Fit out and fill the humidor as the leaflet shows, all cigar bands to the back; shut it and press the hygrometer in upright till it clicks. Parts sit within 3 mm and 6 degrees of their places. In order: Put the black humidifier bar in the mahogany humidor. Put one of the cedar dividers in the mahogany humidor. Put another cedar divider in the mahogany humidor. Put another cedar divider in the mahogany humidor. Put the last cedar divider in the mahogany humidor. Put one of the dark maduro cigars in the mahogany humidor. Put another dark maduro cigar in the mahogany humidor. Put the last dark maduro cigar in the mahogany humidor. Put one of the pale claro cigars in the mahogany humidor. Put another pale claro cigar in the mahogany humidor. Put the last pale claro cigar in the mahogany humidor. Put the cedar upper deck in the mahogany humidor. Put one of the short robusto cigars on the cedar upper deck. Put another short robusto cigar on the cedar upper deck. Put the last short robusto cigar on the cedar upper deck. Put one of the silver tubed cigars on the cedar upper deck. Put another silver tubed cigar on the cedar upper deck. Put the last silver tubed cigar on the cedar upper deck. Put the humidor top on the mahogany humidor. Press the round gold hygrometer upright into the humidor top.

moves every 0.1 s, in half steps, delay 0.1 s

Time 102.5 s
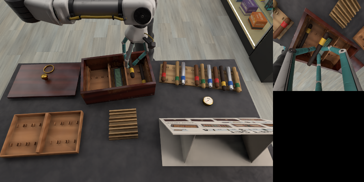C558 R487635374479598497403479485021t500482699i514509699m486509699e414565378

hold
R502508504
R502522504
R502544504
R502562501500502500500
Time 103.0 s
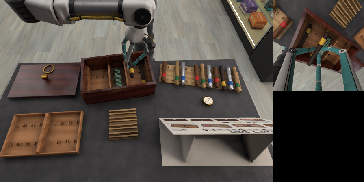C558 R487637374479598497403478485021t500482699i514509699m486509699e415565378

R502574504i499497499m502496499
R500578503
R500570503498502499500
R500558503i498498499m502498499
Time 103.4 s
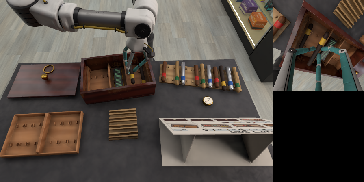C558 R487648374478598498403478486021t500482699i514509699m486509699e415569378

R502546504
R502536504
R502526504
R500516503
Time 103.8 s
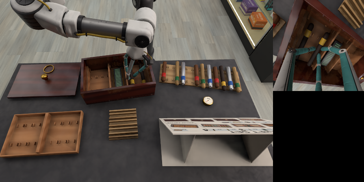C558 R488658374479598498403479487021t500482699i513509698m486509699e416573379

hold
R500502503
hold
hold
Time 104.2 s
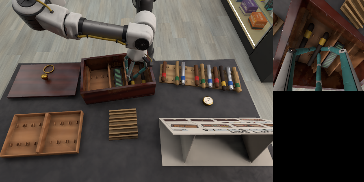C558 R488660374479598497403479487021t500482699i513508698m486509699e416573379

Rt500502500i499499500m501499500
Rt500499500i501500500m500501500
Rm499501500
Rt500498500i502501500m498501500
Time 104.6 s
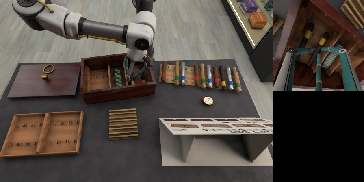C558 R488660374479598497403479487022t500481700i514509698m486510699e416573379

Rt500498500i503502500m497501500
Rt500497500i504502500m496502500
Rt500497500i505503500m495503500
Ri506504501m495503501
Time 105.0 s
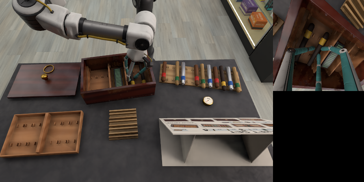C558 R488660374479598497403479487027t500477700i515509698m484510699e416573379

hold
Ri505504501m497503501
hold
Rm497503500
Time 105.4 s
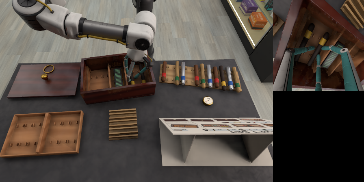C558 R488660374479598497403479487031t500477700i518510698m481511699e416573379

R499494502i504504501m498504500
R499486502
R499478502t500499499i503505501
R499472502
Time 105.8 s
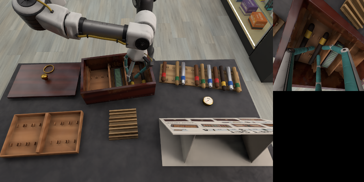C558 R488659374479598497403479487033t500477700i520511698m480512699e416573379

R499474502
R500480503t500499500
R500486503t500500501i500503501m500502501
Ri499503501
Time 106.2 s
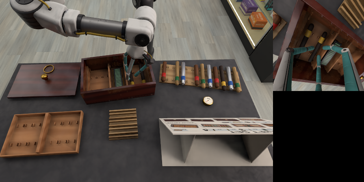C558 R488656374479598497403479487035t500476699i521512699m480513699e415572379

Ri499502500m501501500
Ri498502500
Ri498501500m502501500
hold
R500496503m501500500
R500480503i499500500
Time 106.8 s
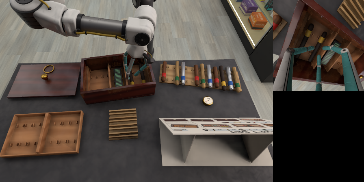C558 R488655374479598497403479487034t500476700i519513699m481513699e415572379

R500458503
R500422503500504497500m499499500e486466502
R503396502501506496500t500501500i501499500
R523384502500510493500
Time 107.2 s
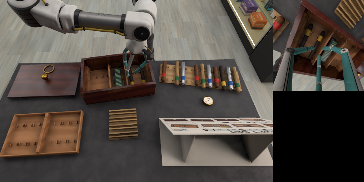C558 R488647374480598497403480488033t500476700i518513699m481513699e415570379

R552394502502510494500i502499500m499499500
R588432503502510494500
R615472502502510494500
R631506501499510494500
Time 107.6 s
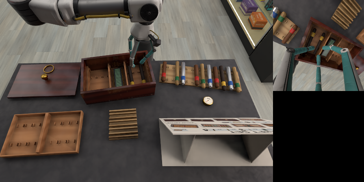C558 R497632374484599499402484493033t500477700i520512699m480512699e419566375

R635520502499510494500
R634526503499508494500
R633528502500508493500t500501500i499500500
R633530502499508492500t500505499i496498499m505497499
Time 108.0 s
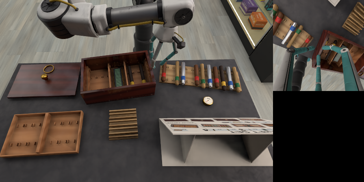C558 R522636374487599500401487499033t500477700i520512699m480512699e444574366

R633530502499508492500t500501500i499500500m501500500
R634530503499508492500t500499500e609520491
R634528503499508492500m498501501
R634528500499508492500
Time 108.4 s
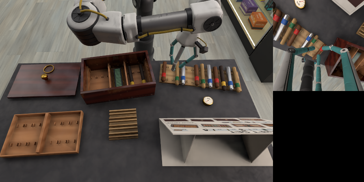C558 R542641374490600501401490503031t500478699i519511699m482511699e459577364

R633528502497508493500t500501500m500499500
R633530502497508493500t500501500i500500501m500499500
R634528503497510493500m500500499
R633528502499510492500m500501500
